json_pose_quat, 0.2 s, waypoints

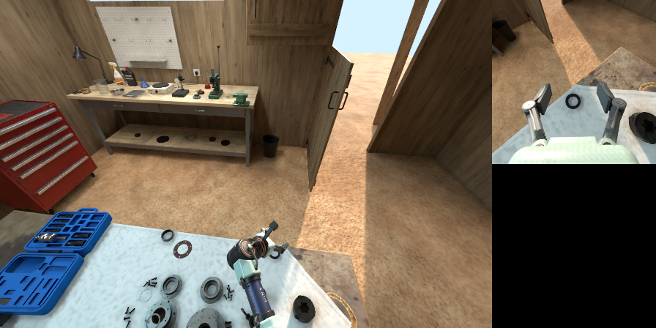R 359 -468 933, -20 -80 -57, -97 24 0, 78. Base. Camera 248 -71 1644, 43 -64 -63, -83 -56 0
{"arm": {"position": [0.359, -0.468, 0.933], "rotation": [0.364, 0.546, -0.699, 0.285], "gripper": 0.078}, "base": [0.000, 0.000, 0.000]}

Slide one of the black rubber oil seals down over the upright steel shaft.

{"arm": {"position": [0.359, -0.468, 0.912]}}
